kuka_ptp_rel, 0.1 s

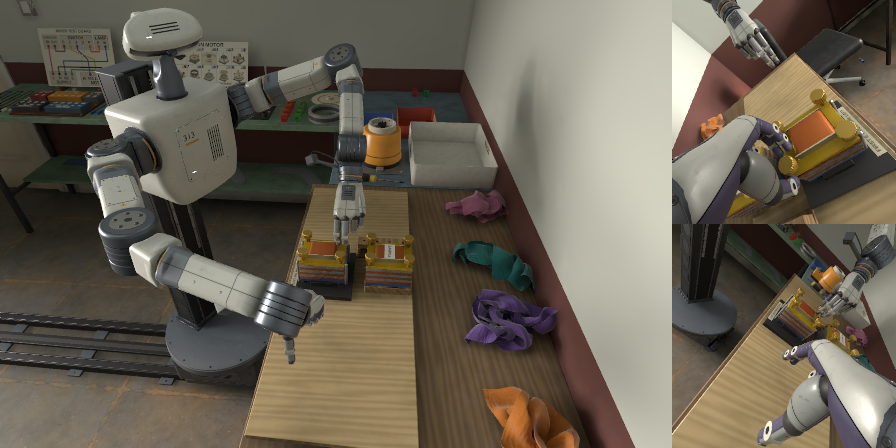R joints 92 34 -95 39 130 -100 -106, 628 -298 143, 0 1 -100, -41 91 1, 96, tips 15 -10 123, 24 103 125, 6 105 125, -10 40 66, -21 39 60. L joints 112 30 -121 99 113 -32 -8, 550 25 134, 0 0 -100, -43 90 0, 35, tips 15 -22 124, 24 -72 125, 6 -71 126, -10 -40 65, -22 -40 59. Torso joints 614. Base. Camera 963 -698 807, -41 68 -61, 86 50 -2

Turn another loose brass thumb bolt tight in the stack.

R: PTP_REL {A1 0.02, A2 0.07, A3 0.01, A4 0.14, A5 0.00, A6 0.04, A7 0.06}
L: PTP_REL {A1 4.51, A2 -3.36, A3 -5.63, A4 2.15, A5 -6.46, A6 4.28, A7 14.92}
L: GRIP(35.0)
L: SET_little({little_x 0.7, little_y 1.0, little_z 0.7})
